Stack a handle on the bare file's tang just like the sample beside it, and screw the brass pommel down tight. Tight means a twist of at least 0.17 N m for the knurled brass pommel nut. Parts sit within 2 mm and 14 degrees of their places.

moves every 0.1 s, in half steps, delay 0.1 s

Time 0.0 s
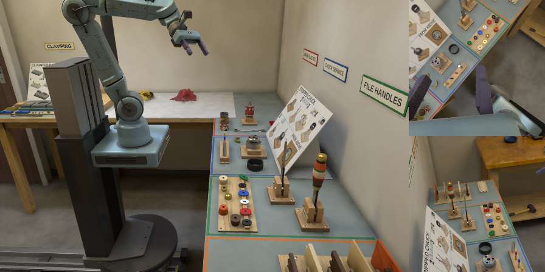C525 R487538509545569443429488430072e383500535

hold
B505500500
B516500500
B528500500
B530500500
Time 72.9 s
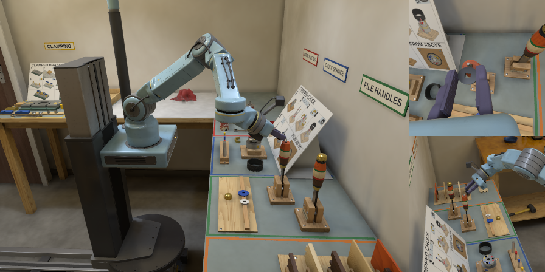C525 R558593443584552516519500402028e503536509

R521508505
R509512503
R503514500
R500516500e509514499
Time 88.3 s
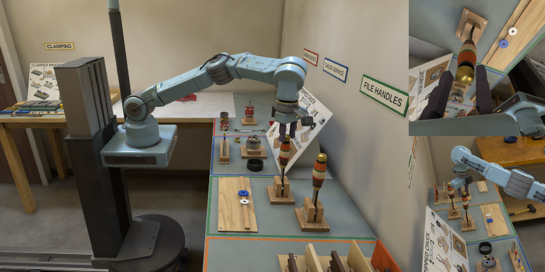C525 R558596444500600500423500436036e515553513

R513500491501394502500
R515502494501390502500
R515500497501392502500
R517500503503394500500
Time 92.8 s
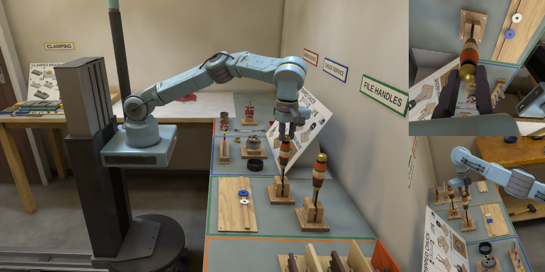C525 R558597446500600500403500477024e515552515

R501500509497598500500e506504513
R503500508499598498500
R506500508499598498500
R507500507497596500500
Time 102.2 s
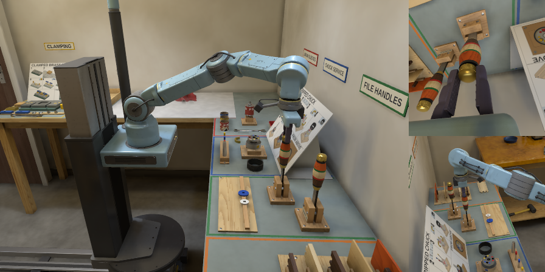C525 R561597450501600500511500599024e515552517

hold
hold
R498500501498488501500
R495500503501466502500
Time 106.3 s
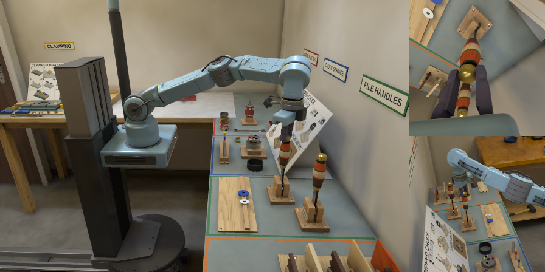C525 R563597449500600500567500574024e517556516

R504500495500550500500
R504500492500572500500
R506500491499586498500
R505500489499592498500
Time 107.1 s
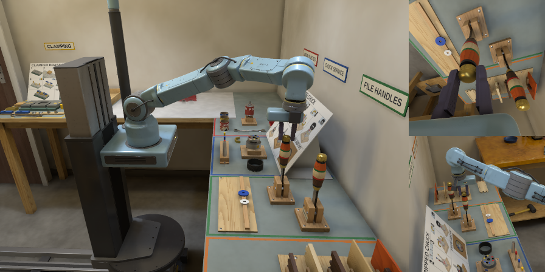C525 R564597446500600500596500472024e515556511

R495502489499600498500
R495502489499600498500e500506493
R493502490499602498500
R493502493499604498500
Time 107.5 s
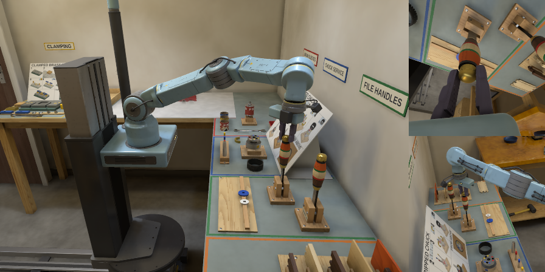C525 R563597444499600500551501414024e515556509

R491500494496604498500
R491500497496606498500
R489500498497606500500
R490500500499608498500
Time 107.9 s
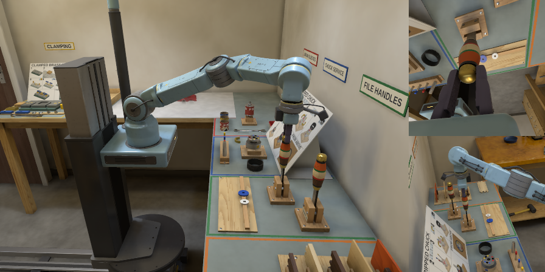C525 R560597444500600500476500403024e515555510

R490500502497608500500
R492500506497606500500
R493500507497604500500
R495500506497602500500e505500518
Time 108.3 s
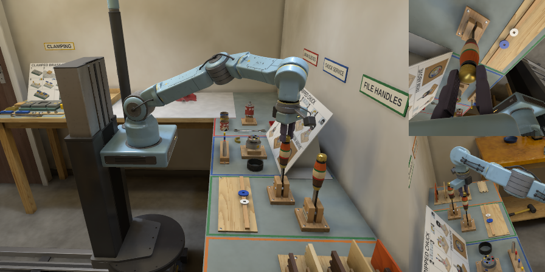C525 R558597445500600500414500449024e515553513

R496500508497600500500
R499500508497600500500
R500500510497598500500
R502500510499598498500
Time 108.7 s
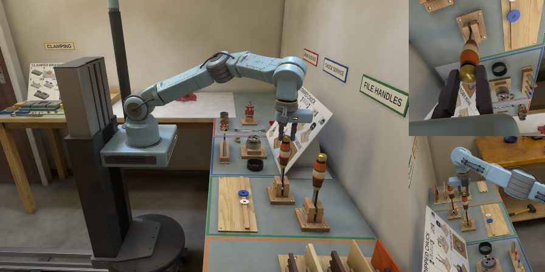C525 R558597447500600500402500522024e515552516

R504500509499598498500
R506500508499596498500
R507500507499594498500
R509500506499594498500
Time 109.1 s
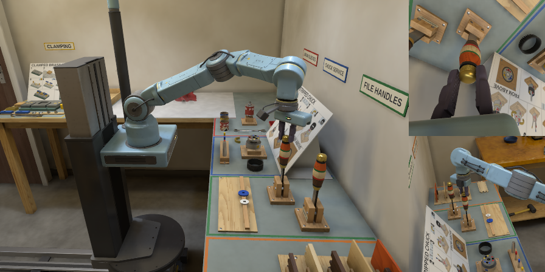C525 R559597449500600500441500581024e515551518

R511500505497592500500e504508499
R509500503498580501490e503510498
R508500501500562500500
R506500501499536498500
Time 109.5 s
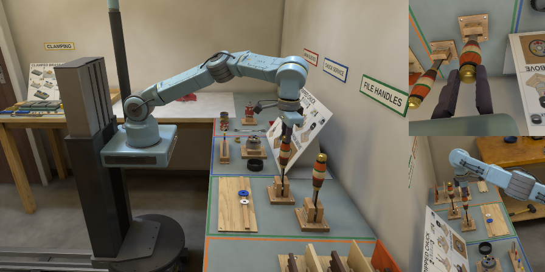C525 R561597450499600500505500600024e516552517

hold
hold
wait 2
R502500499500500500512
hold
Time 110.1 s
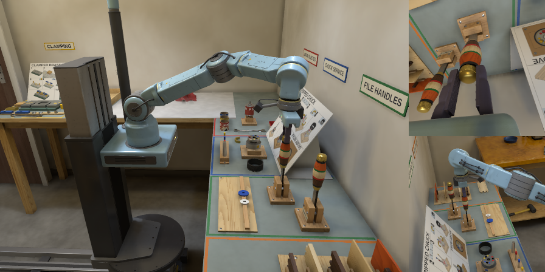C525 R561597450500600500511500599024e516552517

hold
R500500500
R498500501500490500500
R497500502500466500500
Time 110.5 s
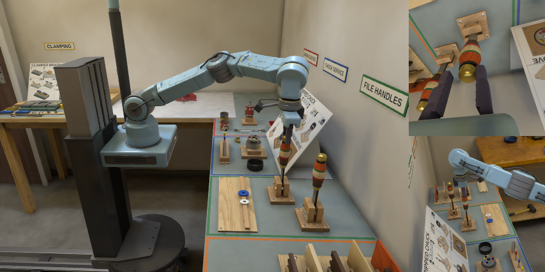C525 R561597450500600500511500599036e516552517

R493500505500442500500
R490500502500424500500
R487498499501414502500
R488500496501410502500
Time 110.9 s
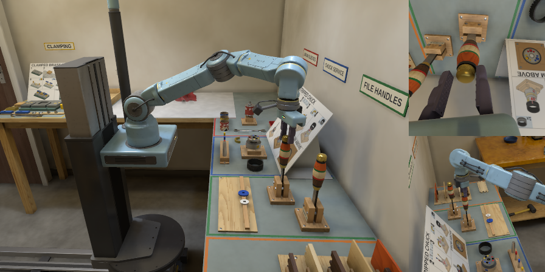C525 R560597450500600500472501596036e516551519

R490500492503408500500e502506499
R490500490503406500500e501506494
R493502486501404502500
R494500487500402500500
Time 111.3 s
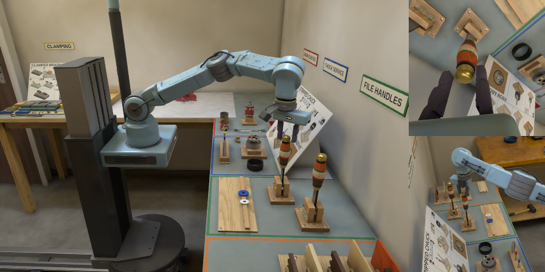C525 R558597449500600500417500556036e516551519

R497500485500402500500
R500500486501400502500
R501500484501398502500
R505500487503396500500
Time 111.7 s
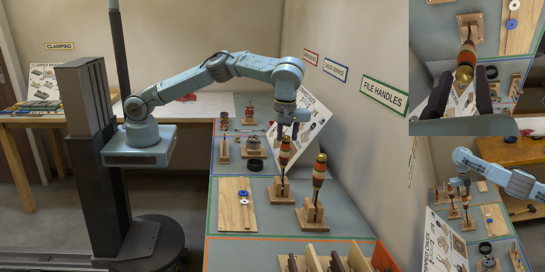C525 R557597446500600499401500486036e515552516

R508500487503396500500e500514478
R511500488501394502500
R513502491501394502500
R514502493503392500500
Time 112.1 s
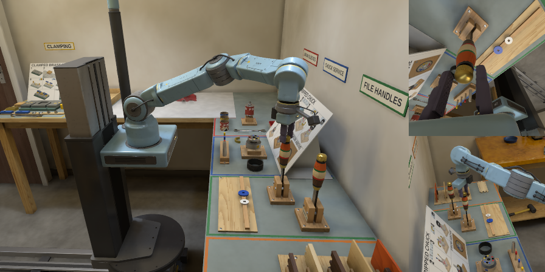C525 R558597443500600500440500420036e515554512

R517502496503390500500
R516500499501392502500
R515500504501394502500
R515500507501396502500
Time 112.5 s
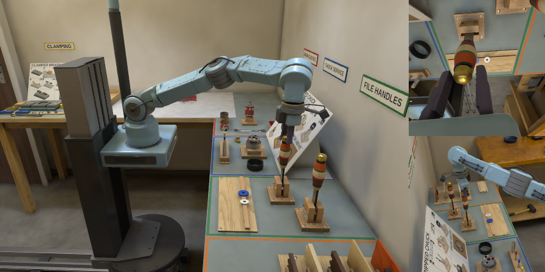C525 R562597442500600500517500401036e514556507

R513500508500398500500
R510500510503400500500e503508508
R507500514501402502500
R506502513501404502500
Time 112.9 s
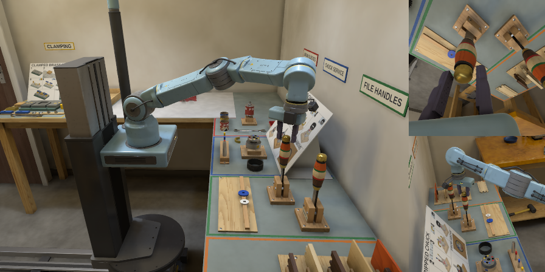C525 R564597444500600500581500441036e515557508

R505500514501406502500
R502500513501408502500
R498498514502408499500
R494498512502408499500
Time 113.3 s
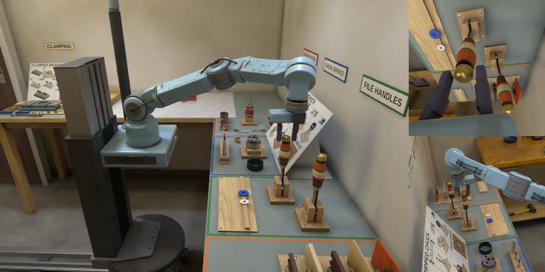C525 R565597446500600500600500508036e516557510

R491500508501414502500
R492500506500428503500
R492500503500446500480e506504515
R496500501500474500500
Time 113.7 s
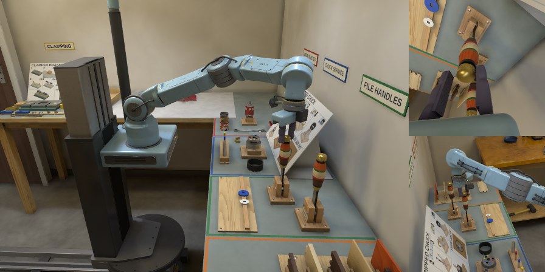C525 R564597448500600500576500565036e516555514

hold
R499500498500500500500
hold
hold
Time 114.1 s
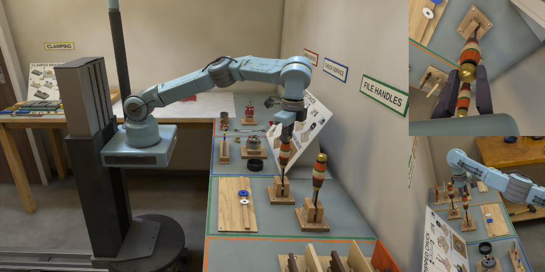C525 R563597449500600500567500574024e517556515

hold
R500500500500500500490
hold
hold
R500500497500524500500
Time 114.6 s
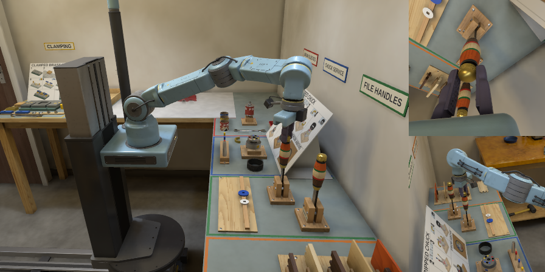C525 R563597449500600500567500574024e517556515

R502500496500550500500
R503500493499570498500
R504500492499584498500
R503500491500592500500
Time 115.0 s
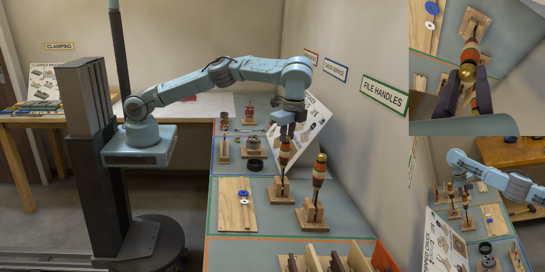C525 R564597448500600500587500549024e517556514

R500500490500596500500
R499500488497596500500
R498500490497596500500
R496500491499596498500
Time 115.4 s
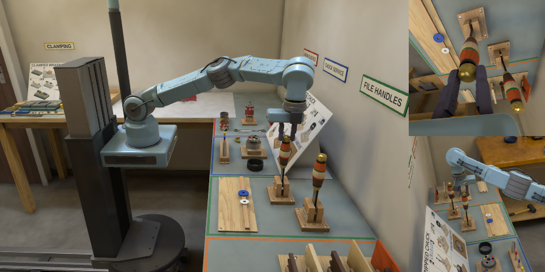C525 R564597446500600500598500480024e515556511

R494500492499598498500
R493500490499600498500
R493500493499602498500
R491500494496604498500
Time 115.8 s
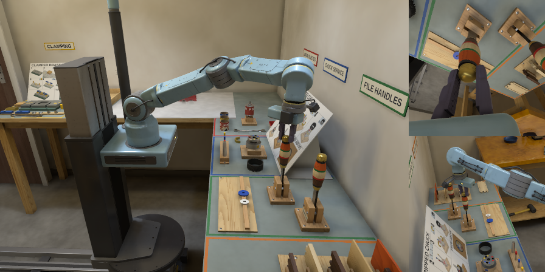C525 R562597444500600500559501419024e515555509

R491500497496606498500e505498511
R489500498497604500500e504500512
R490502500499606498500e502498513
R490500502496608498500
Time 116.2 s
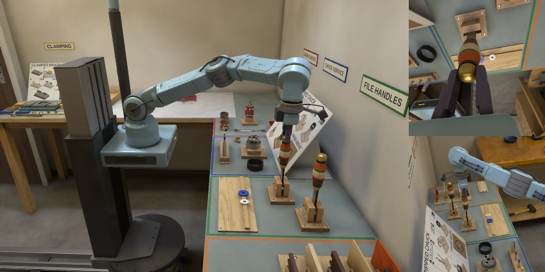C525 R560597444500600500486500401024e515555510

R491500504497606500500
R493500505497604500500
R495500506497602500500
R496500508497602500500
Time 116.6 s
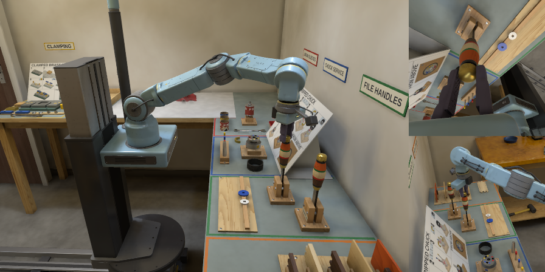C525 R558597445500600500414500449024e515552514

R497500507497602500500
R500500507497602500500
R500500507499598498500
R502500506499596498500
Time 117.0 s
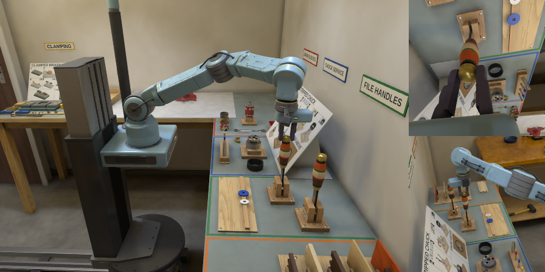C525 R558597447500600500401500513024e515551516

R505500507497596500500e506504505
R506500505497594500500e506506505
R507500503497592500500e502504503
R507500503499594498500
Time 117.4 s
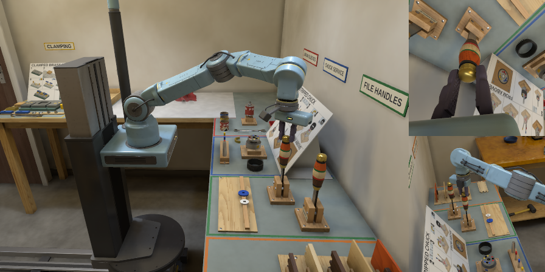C525 R559597449500600500434500575024e516552518

R508500501499592498500
R507500500498580501500
R506500498498564501500
R503500498499540498500
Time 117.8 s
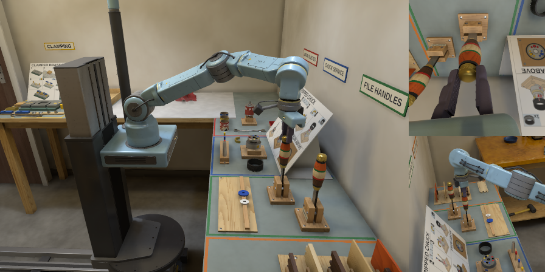C525 R561597450500600500493500600024e515552517

hold
hold
R499500498498500501512
hold
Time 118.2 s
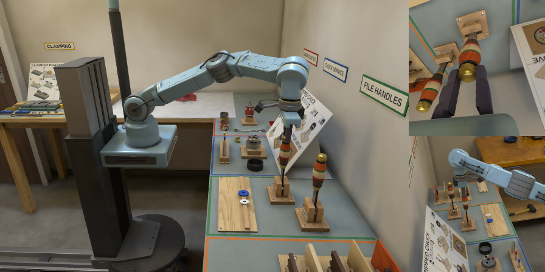C525 R562597450501600500511500599024e515552517

hold
hold
R499500498500498500500
R497500500500482500500
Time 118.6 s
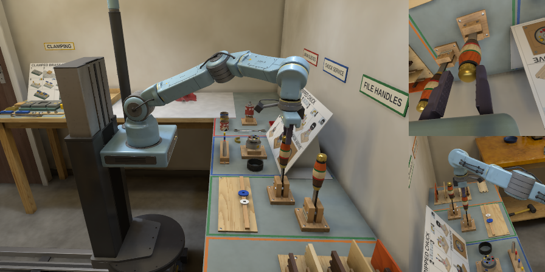C525 R562597450500600500512500599036e515552517

R494500502500462500500
R490500502501440502500
R488500504501420502500e504500512
R490500502500412500500
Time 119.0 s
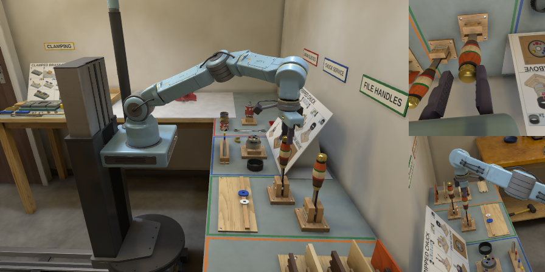C525 R560597450500600500478500598036e516551519

R489500498500408500500
R489498491501408502500
R489500488501406502500
R492500489501404502500
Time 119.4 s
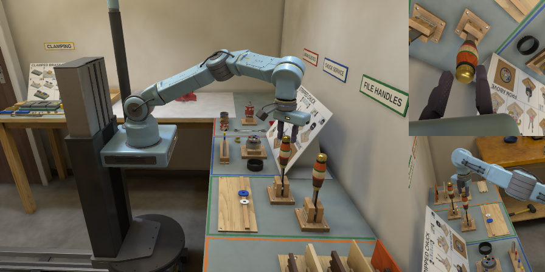C525 R558597449500600500427500568036e516551519

R495500486501404502500e500506490
R499500484503400500500e499512488
R500502486503400500500
R502500486500398500500
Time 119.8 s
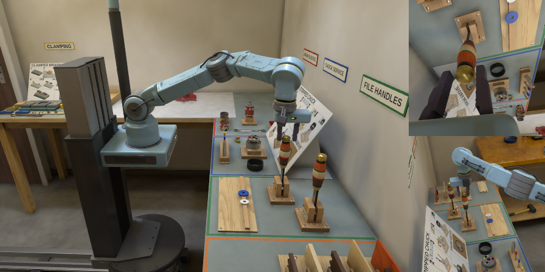C525 R557597446500600500400500501036e515552517

R507500485500396500500
R508500487501396502500
R511500488501394502500
R513502491503394500500
